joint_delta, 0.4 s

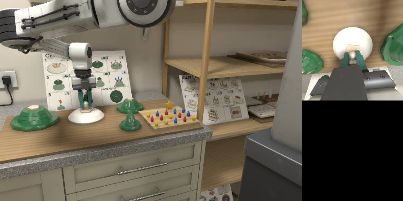R joints -47 80 107 85 -81 -73 147, 822 14 80, 0 -1 -100, 14 99 -1, 24. Torso joints 593. Base. Camera -157 291 450, 80 -50 -34, -52 -85 2

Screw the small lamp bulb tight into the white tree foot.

R499500501500500500517510 B500500500
